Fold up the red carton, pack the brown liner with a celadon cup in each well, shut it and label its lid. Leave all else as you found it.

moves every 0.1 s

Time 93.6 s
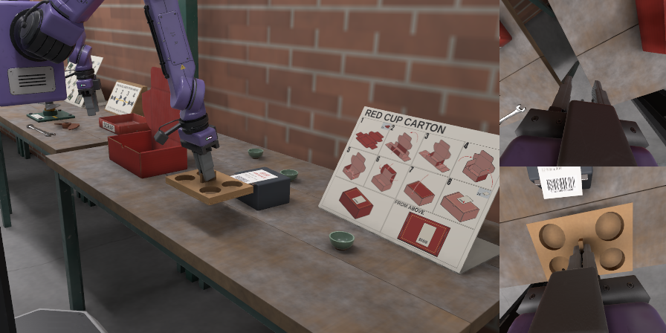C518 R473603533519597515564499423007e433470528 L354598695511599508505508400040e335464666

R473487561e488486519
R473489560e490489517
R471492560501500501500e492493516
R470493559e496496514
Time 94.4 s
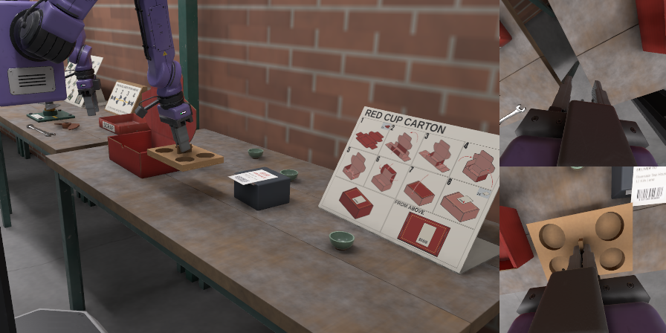C518 R452597577519597515563499422007e429465541 L354598695511599508505508400040e335464666

R467498558501500500500e498503537
R467498558e493503542
R467499559501501500500e489504545
R467499559e486504545
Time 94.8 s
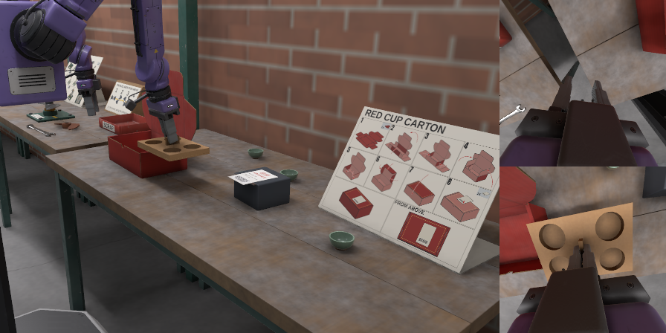C518 R440596597520597515562499422007e427466555 L354598695511599508505508400040e335464666

R466499559e486506543
R466498559e486508540
R466498559e488511536
R467499558
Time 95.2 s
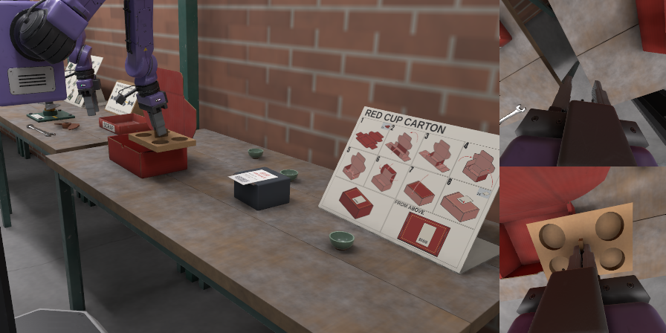C518 R429596617520597514562499421007e422469570 L354598695511599508505508400040e335464666

R467499558
R469499555
R471498552e491517528
R475498543
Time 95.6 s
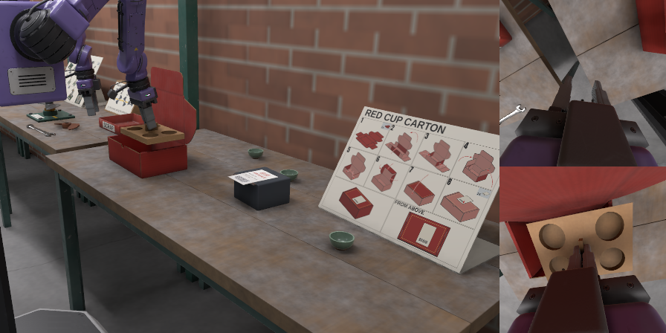C518 R418596637520597514562499421007e418474581 L354598695511599508505508400040e335464666

R480499534
R488499520
R495499510
R499499502500501500500
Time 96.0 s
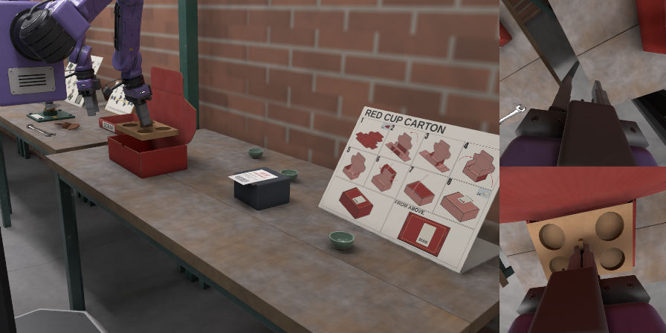C518 R412595646519597515562500421007e416477586 L354598695511599508505508400040e335464666

hold
hold
hold
R500500500
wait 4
R501500500
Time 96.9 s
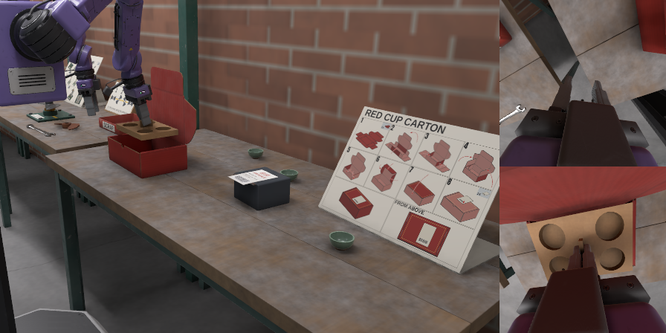C518 R413595646520597515561500421007e416477586 L354598695511599508505508400040e335464666

hold
hold
hold
R500514499
R500529499e497517515
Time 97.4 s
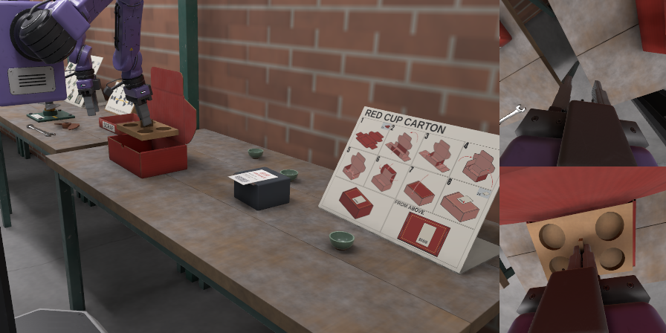C518 R413596646520597515561500421007e416478587 L354598695511599508505508400040e335464666

R499543499e498527522
R499547500e506534520
R499546500e513538515
R500543500e514538512
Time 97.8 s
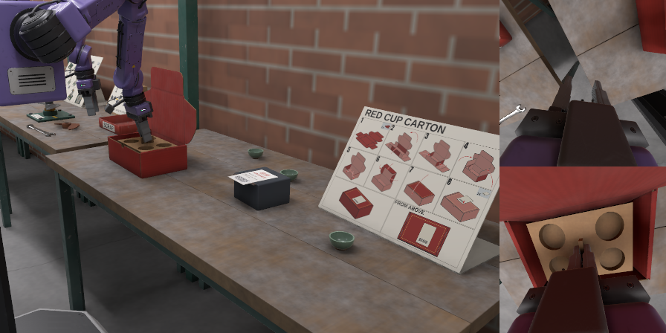C518 R413609646520597514561499421007e417488594 L354598695511599508505508400040e335464666

R500535500e513533507
R500526499e512527504
R500516499e509518501
R500508500500500500523
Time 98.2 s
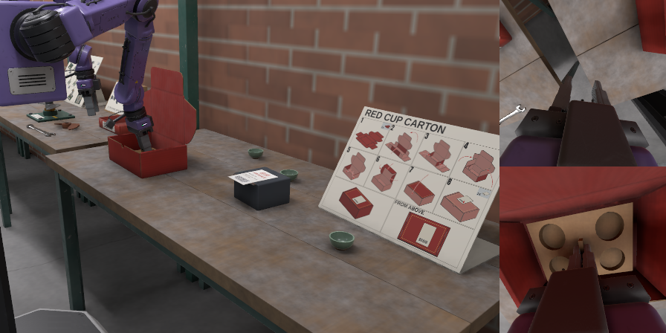C518 R413622645520597514561499421007e422499595 L354598695511599508505508400040e335464666

R500503500
hold
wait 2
R500500500
R500497500
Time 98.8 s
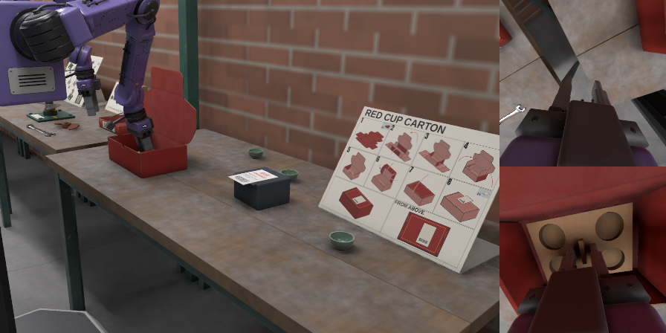C518 R413623645519597514561499421030e422500596 L354598695511599508505508400040e335464666

R500481500
R500462500
R501445499e506461476
R503439495500501500500e508459470
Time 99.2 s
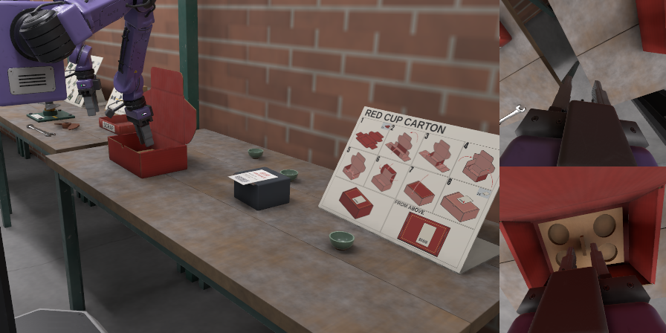C518 R413613646520597515561500421030e422492592 L354598695511599508505507400040e335464666

R512449481500505500500e510462465
R523465466500511500540e510466464
R533485452500516500540e511475466
R537498446500518500533e512481469
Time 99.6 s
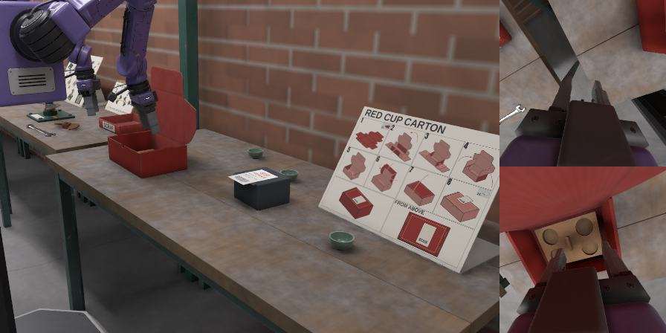C518 R421598634521597513551500414075e426480580 L354598695511599508505508400040e335464666

R540506443499519500500
R542508444499519500500
R545509446499519500500e514494471
R547509448500519500500e517498470
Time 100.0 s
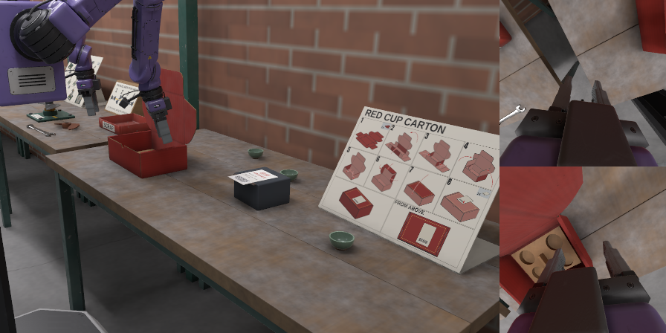C518 R435601615523597507530500405075e430476570 L354598695511599508505507400040e335464666

R550509451500519500500e518502469
R552509454500519500500e518504470
R556509460499519500500e518508472
R558509467499519500500e518512475
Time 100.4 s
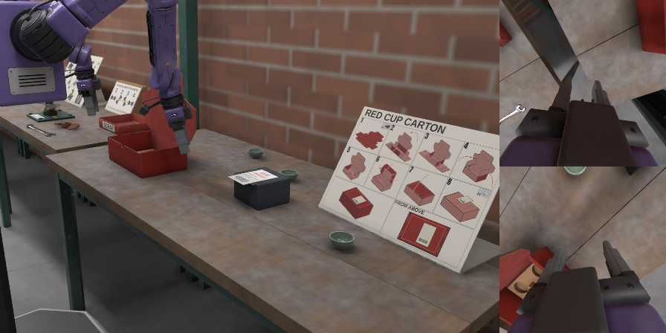C518 R453604600524597502508500400075e437477559 L354598695511599508505508400040e335464666

R563510477499520500500e519518480
R565510486499520499500e519523486
R567510498500521499500e519528493
R565510508500520499500e518533501
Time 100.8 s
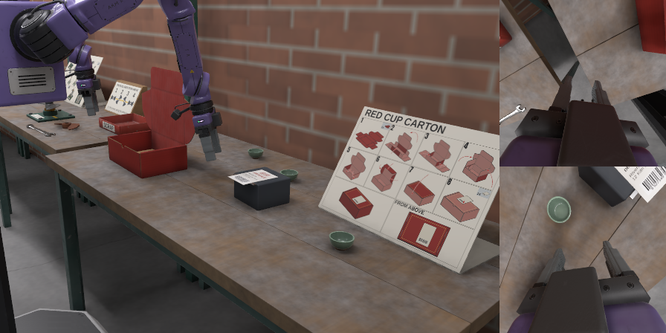C518 R476608595524597496484500401075e443484553 L354598695511599508505508400040e335464666

R560510516500518500500e516536508
R553509520500516500500e512536513
R542507519500513499500e508531514
R532504516500510499500e505525512
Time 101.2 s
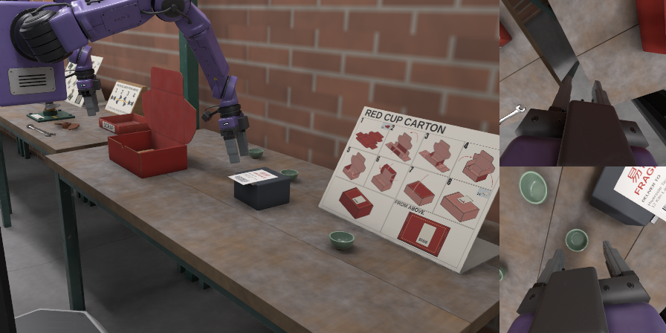C518 R493611601522597491465499406075e448497556 L354598695511599508505508400040e335464666

R518502510e502514508
hold
hold
R500499501
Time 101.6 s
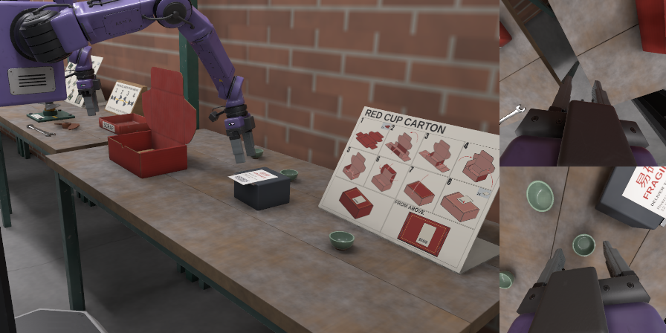C518 R497611603522597490462499407075e449501558 L354598695511599508505508400040e335464666

hold
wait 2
R499512500
R499524500
R498533500
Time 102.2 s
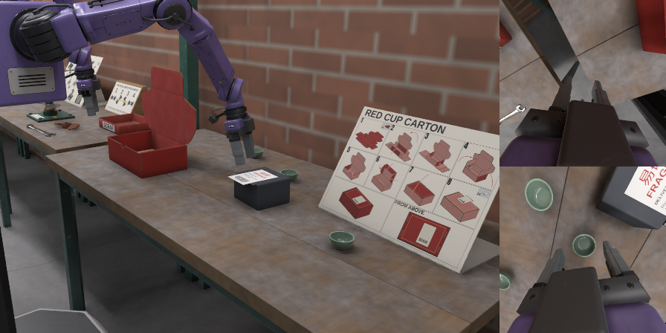C518 R496615603522597490463499407075e449503560 L354598695511599508505508400040e335464666

R499532500
R499527500
R499521500
R499513500
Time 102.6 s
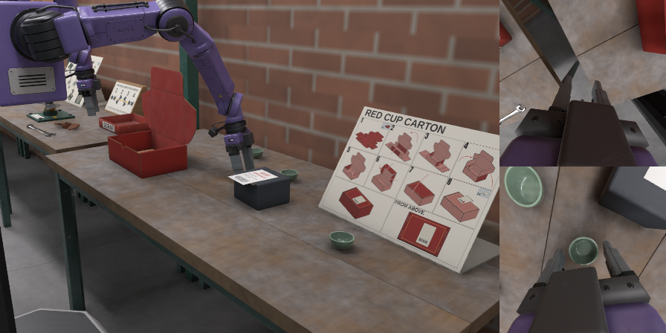C518 R496625603522597490462499407075e449510563 L354598695511599508505508400040e335464666

R499507500
hold
hold
hold
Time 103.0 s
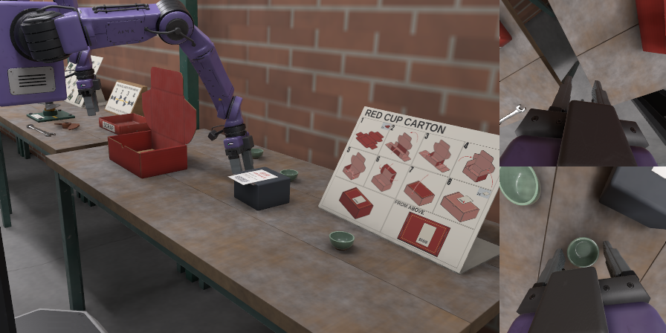C518 R496626603522597490463499407075e449511564 L354598695511599508505508400040e335464666

R500500500500500500475
hold
hold
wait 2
R500500500500500500492
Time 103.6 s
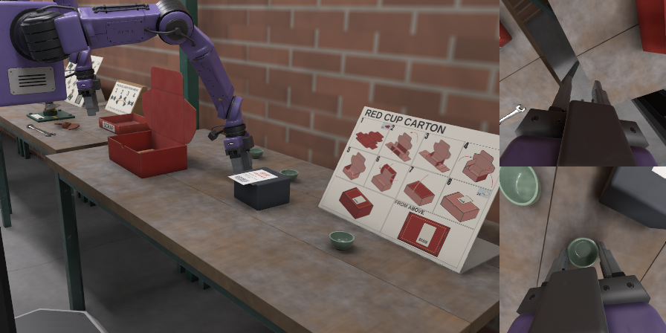C518 R496626603522597490462499407056e449511564 L354598695511599508505508400040e335464666

R499490500
R497473499e500478489
R488459494501497500500
R473457487500491500500
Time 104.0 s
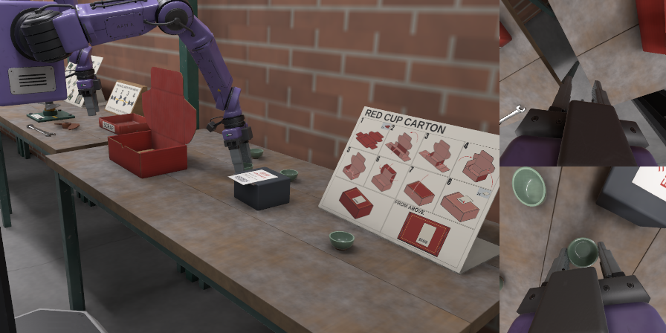C518 R494618602523597491464500407056e449505561 L354598695511599508505508400040e335464666

R458464480500485500500e490448476
R447473476499481500500e486451478
R441479479499479501500e484457482
R437482487499478501500e481461491
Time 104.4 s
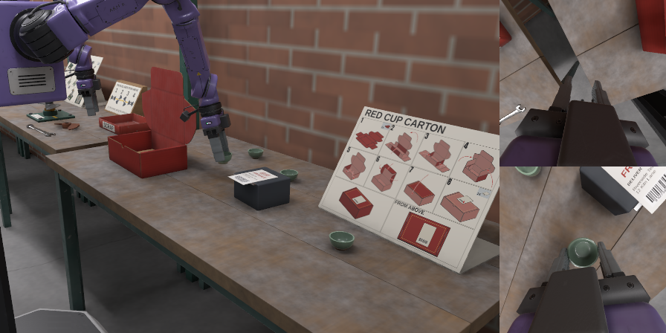C518 R477608595525597497486500401056e445487554 L354598695511599508505508400040e335464666

R437483500499477501500e480467500
R438484514499477501500e480474509
R441485527500477501500e482481516
R445487537500477501500e484487521
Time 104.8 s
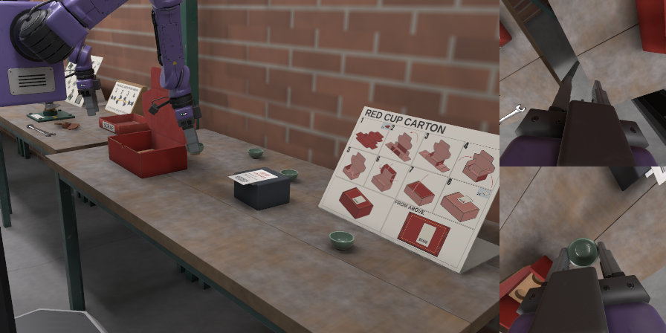C518 R456602600524597503513500401056e438477556 L354598695511599508505508400040e335464666

R450488544500478500500e486493524
R454490549500478500500e488499526
R457492553500479501500e490503527
R460493556500479501500e491507528
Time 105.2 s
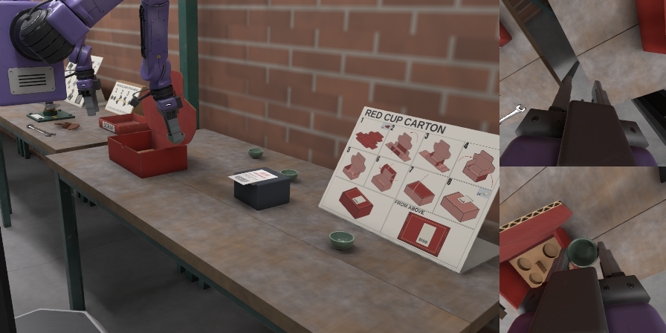C518 R440599617523597509538499408056e433476564 L354598695511599508505508400040e335464666

R464494555500480501500e493510527
R469495553501482500500e495513525
R476497546501484500500
R483498537501488500500
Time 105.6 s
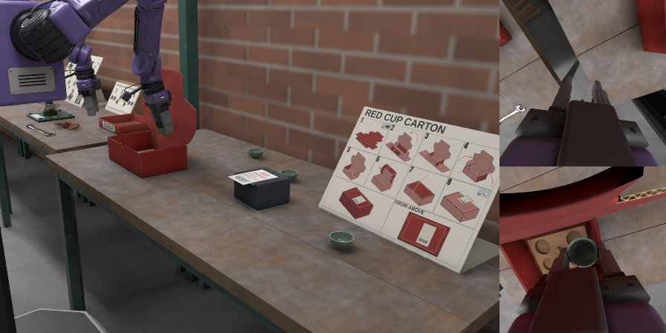C518 R431597633521597513555499417056e431480574 L354598695511599508505508400040e335464666

R489499525501492500500
R495499513
hold
hold
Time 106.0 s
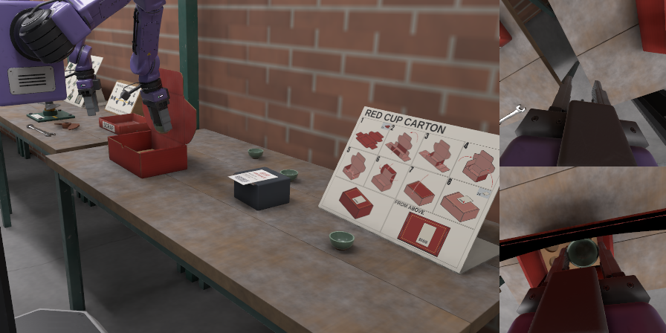C518 R428597640520597515561500421056e430481577 L354598695511599508505508400040e335464666

hold
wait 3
R499515500
R499530499e501518515
R499544499
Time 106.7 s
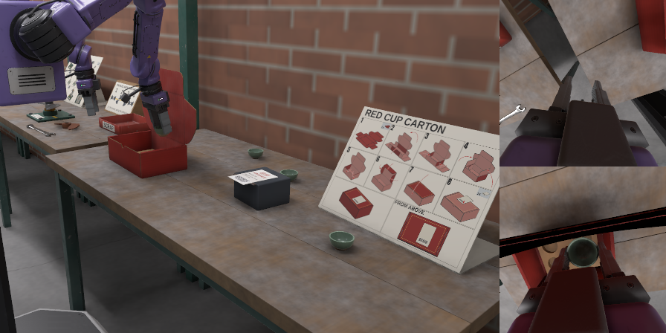C518 R428601639520597515561500421056e430484579 L354598695511599508505508400040e335464666

R500546500
R499546500
R499542499e498529519
R499535499
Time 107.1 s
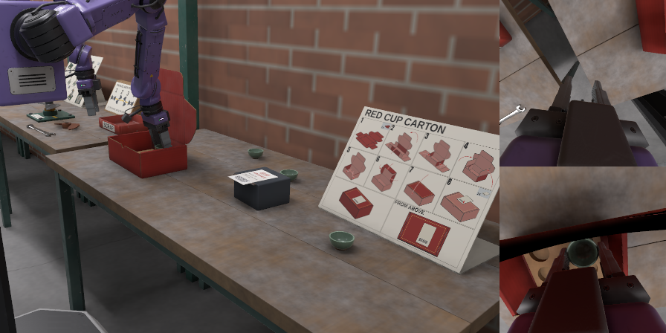C518 R427617639520597514561499421056e429494587 L354598695511599508505508400040e335464666

R500526500
R501516500
R501508500500500500510
R500503499500500500507
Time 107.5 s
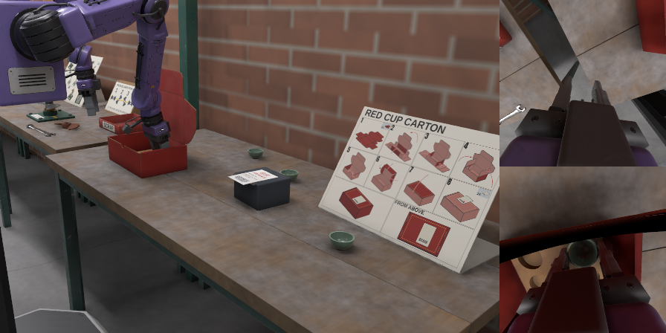C518 R428624639520597515561500421056e429499590 L354598695511599508505508400040e335464666

R501502498
hold
R501499497
R501484498
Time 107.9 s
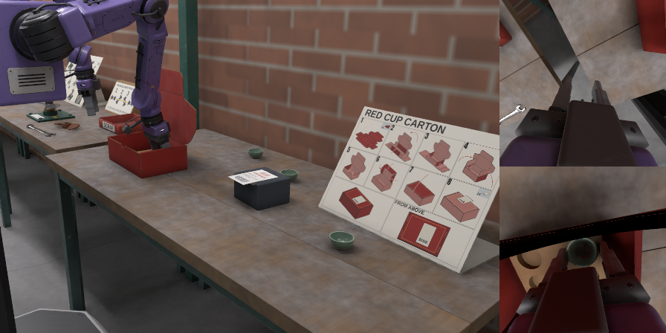C518 R428624639520597515561500421063e429499589 L354598695511599508505508400040e335464666

R501466498e502475485
R501447499e503463476
R501440497499499500500e505460469
R504442486498494500500e508461461
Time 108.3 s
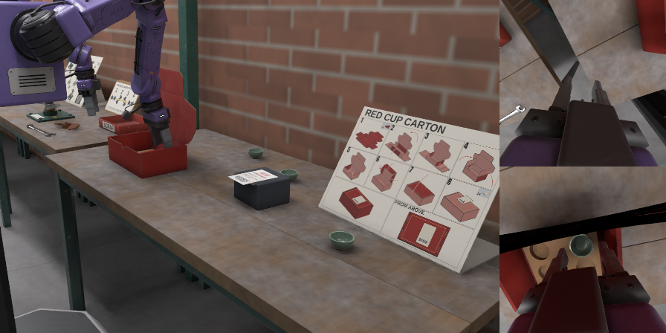C518 R428610638520597515561500421063e430489583 L354598695511599508505508400040e335464666

R509450472496488501477e514467451
R515463456495481501500e520475442
R519473447494477501500e522484436
R520481441493475501500e522491432
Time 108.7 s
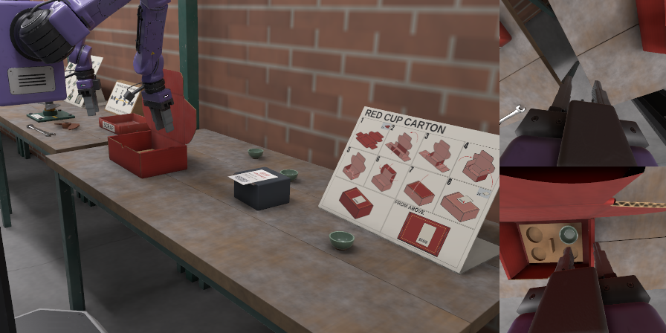C518 R431596629517597514572497431040e436479564 L354598695511599508505507400040e335464666

R520484440493474500500e518496430
R518485443493476500500e513499432
R516487448493478500500
R513490458494482500500
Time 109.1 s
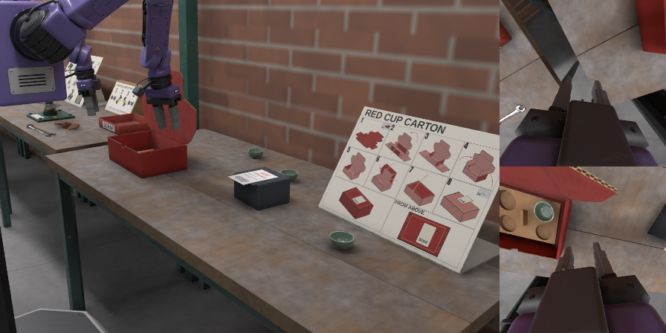C518 R439590607513599511590493458040e441478541 L354598695511599508505507400040e335464666

R510492468495486501500
R506495481
R503498491498496500500
hold
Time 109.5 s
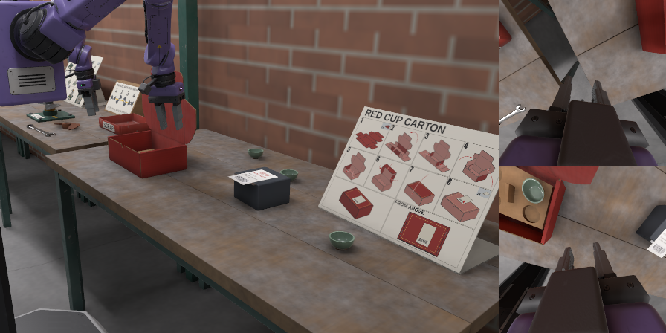C518 R441588598511599509595492470040e441478530 L354598695511599508505508400040e335464666

hold
hold
hold
hold
R510503482501506499535e499504480 L482500505
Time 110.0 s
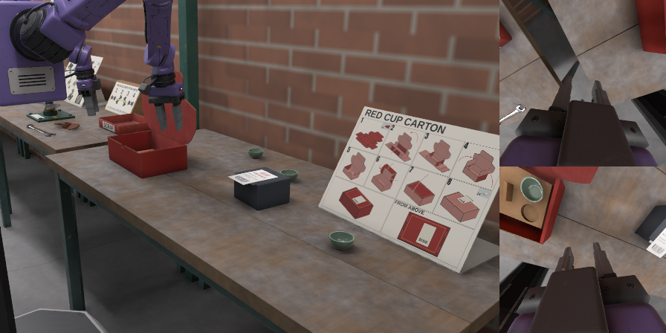C518 R441588598511599508595492470040e441478531 L354598695511599508505508400040e335464666

R520506465502512498500e497507461 L463500511
R529508448503517498500 L445500516
R530509443503519497500 L438499516e452496523
R531510441502519497500 L438500516e455498518
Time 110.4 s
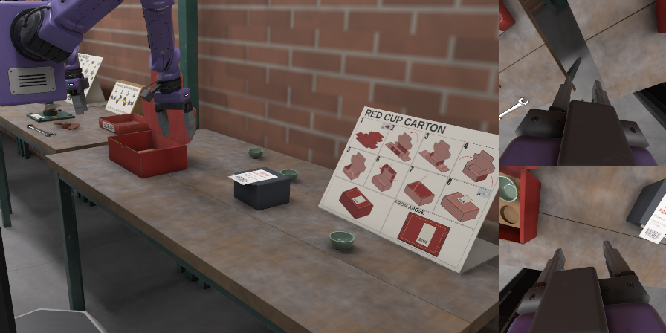C518 R450590584515598509589491455075e439481515 L339598700511599508505508400040e322463673

R531511441502519497500e480499462 L443500515e462499512
R532511441502519497500e477483482 L454501513e472500507
R533511440502520497500e478470503 L465500510e481500504
R534510440502520497500e482467517 L479500506e490500502
